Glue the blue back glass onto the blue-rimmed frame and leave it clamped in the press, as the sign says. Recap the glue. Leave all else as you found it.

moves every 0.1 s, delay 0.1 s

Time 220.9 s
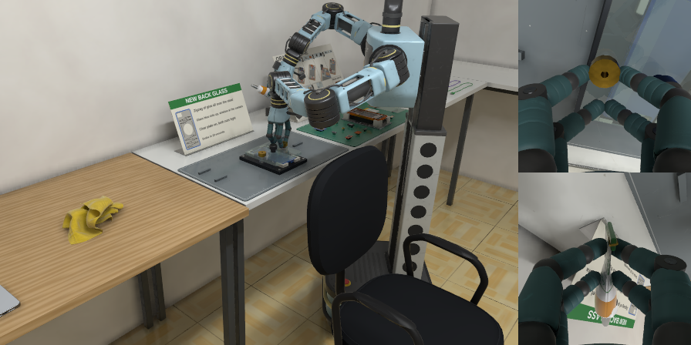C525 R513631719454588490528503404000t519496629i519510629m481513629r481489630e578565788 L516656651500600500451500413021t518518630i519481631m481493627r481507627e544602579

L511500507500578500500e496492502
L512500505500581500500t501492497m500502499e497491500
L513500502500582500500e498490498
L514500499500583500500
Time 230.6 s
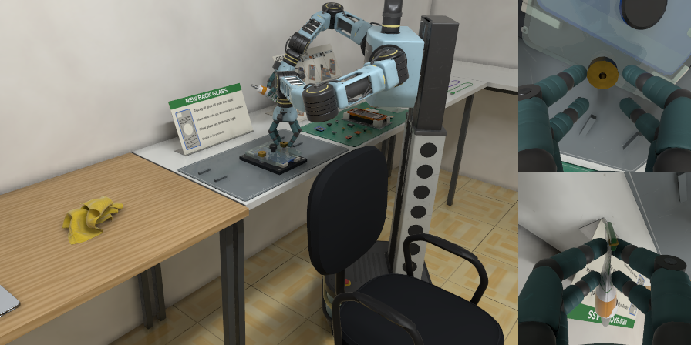C525 R513631719454588490528503404000t519496629i519510629m481513629r481489630e578565788 L521656653500600500402500517032t519524631i519476631m481476631r481524631e543599580

L488499494500414501500
L490500492500415501500
L492499490500419500500
L495500492500440500500
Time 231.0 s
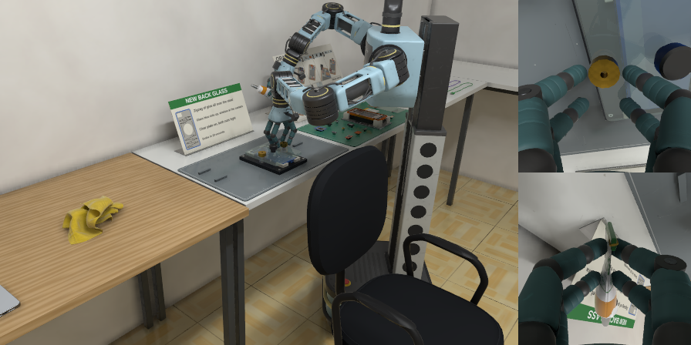C525 R513631719454588490528503404000t519496629i519510629m481513629r481489630e578565788 L518656652500600500425500434032t519524631i519476631m481476631r481524631e543601580

L498500494500464500500
hold
hold
L501499500
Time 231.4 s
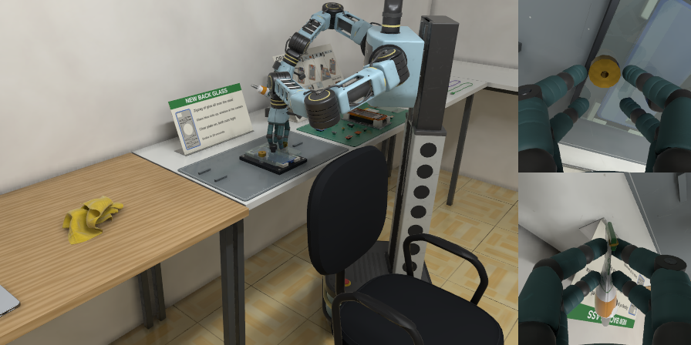C525 R513631719454588490528503404000t519496629i519510629m481513629r481489630e578565788 L516656650500600500468500405032t519524631i519476631m481476631r481524631e545603579

hold
Rt499510495i501485494m501481491r501519490 Lt500495500i500505500m500505500r500495500
Ri501485494m501481491r501519490
Ri501485493m501481491r501519490 Lt500495500i500505500m500505500r500495500
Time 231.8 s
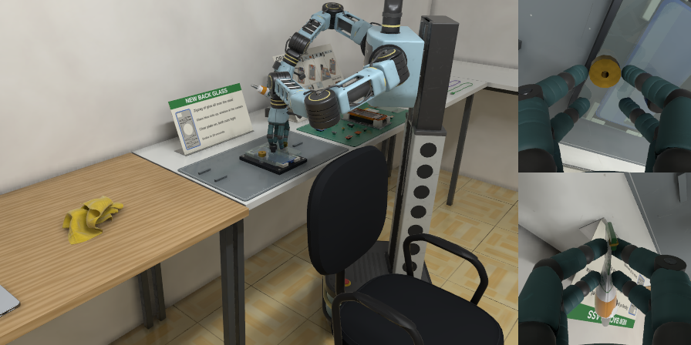C525 R513631719454588490528503404000t518496629i519510630m481513629r481489630e578565788 L516656650500600500469500405028t519522631i519478631m481478631r481522631e545603579

Lt500499500i500502500m500501500r500498500
Lt500492497i500513496m500512496r500488496
Lt500484494i500524490m500523490r500477490
L501499500500501500500t500482492i500527487m500525488r500475488
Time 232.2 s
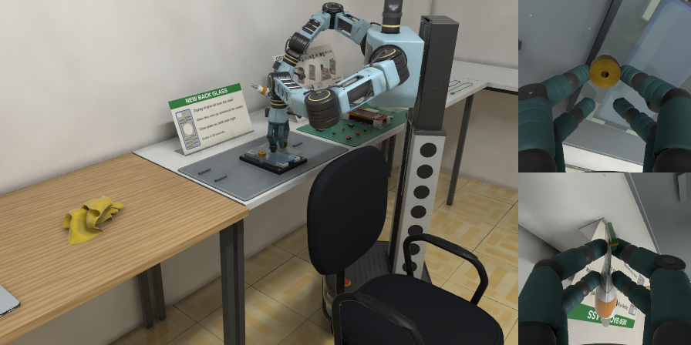C525 R513631719454588490528503404000t518496629i519510630m481513629r481489630e578565788 L516656650500600500469500405022t519519631i519481631m481486630r481514630e545603579

L501498501500506501500t500484494i500524489m500514493r500486493e498496501
L502498502501514501500i500523490m500509496r500491496
L504498505501534501500t500486495i500521491m500507497r500493497
L506498508500555500500t500487496i500519492m500505498r500495498
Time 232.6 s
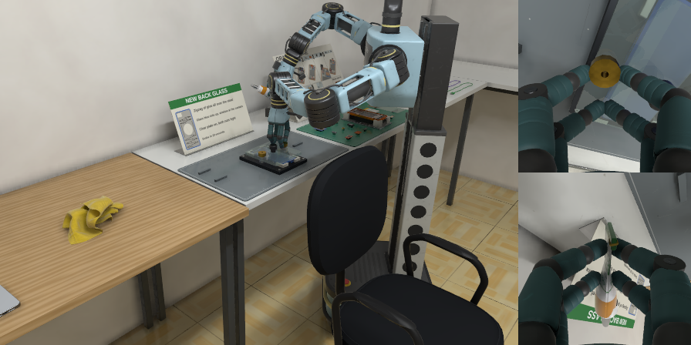C525 R513631719454588490528503404000t518496629i519510630m481513629r481489630e578565788 L516656651499600500457500410020t519518630i519482631m481494627r481506627e544602579

L509498509499571500500t500488496i500518493m500504498r500496498
L511498508499579500500t500489497i500517494m500503499r500497499
L513498505500581500500t500490497i500515494m500502499r500498499
L514498503500582500500i500515495m500501500r500499500
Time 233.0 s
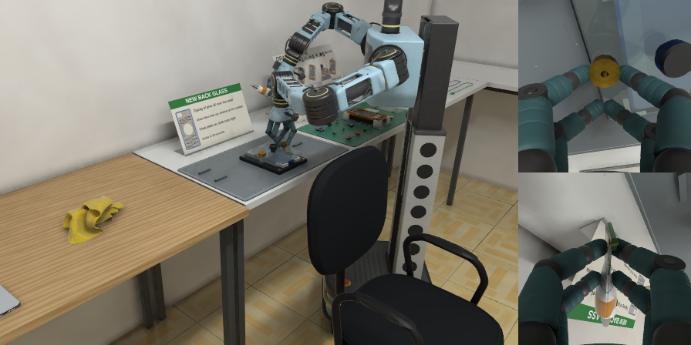C525 R513631719454588490528503404000t518496629i519510630m481513629r481489630e578565788 L518656653499600500411500455021t519518631i519481631m481493627r481506627e543601580

L514499500500583500500t500492497i500513495m500500501r500499500e499490497
L514499497499583500500t500493498i500512496m500499501r500501501
L513499494499583500500i500511496m500498500r500502500
L511499491499583500500t499495499i500510497m500498501r500502501
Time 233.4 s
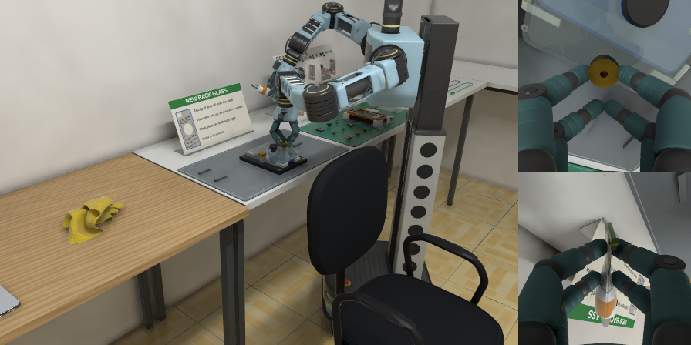C525 R513631719454588490528503404000t518496629i519510630m481513629r481489630e578565788 L523656653500600500408500538021t519518631i519481631m481492628r481507628e543598579

L509499489500583500500m500497501r500503501
L506499487500583500500i500510497
L504499487500583500500t500496499i500509497
L500499486500583500500m500498501r500502501
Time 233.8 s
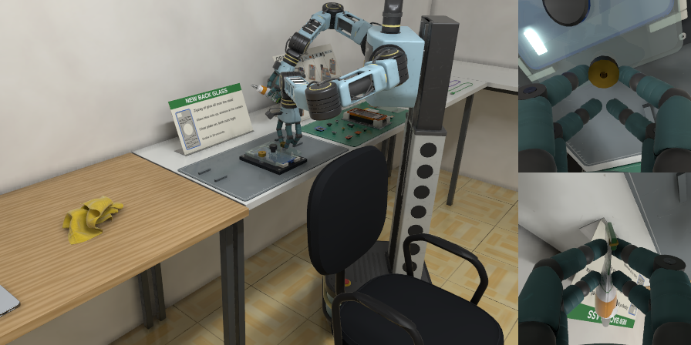C525 R513631719454588490528503404000t518496629i519510630m481513629r481489630e578565788 L525656650500600500470500595022t518518631i519480632m481490629r481510629e544596577

L498499487500583501500i500508498
L495499487500583501500e504489492
L492499489500583501500t501496499m500499500r500501500
L491499491500579500500t500497499i500506498
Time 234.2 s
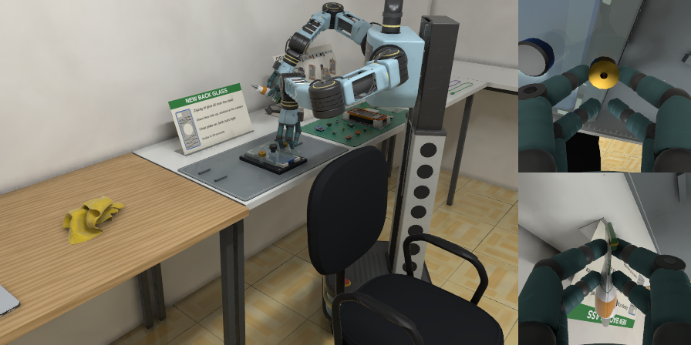C525 R513631719454588490528503404000t518496629i519510630m481513629r481489630e578565788 L525656646500600500553500585022t518518631i519480632m481488630r481511629e546594573

L492499494500559500500t500499500i500502500
Lt500501500i500499500
L498499499500516501500t500503500i500496500m500497500r500503500
Rt500510495i500484492 Lt500504499i500494499m500495500r500505500
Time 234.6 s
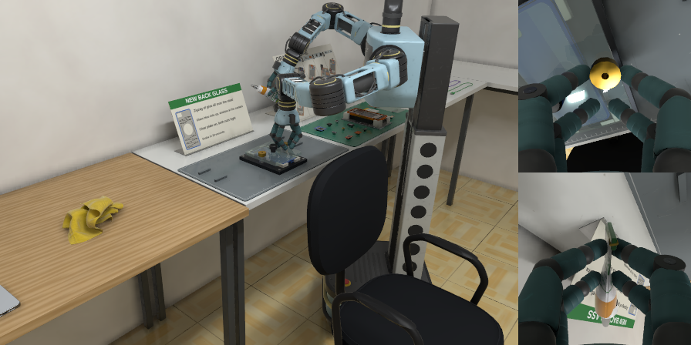C525 R513631719454588490528503404000t518496629i519510630m481513629r481489630e578565788 L523656644500600500592500540025t518521632i519479632m481488629r481512629e547592572

Lt500505499m500491501r500510501
Lt500502499i500498499m500492501r500509501
Lm500493501r500507501
L501499500500496500500t500499500i500501500m500496501r500504501
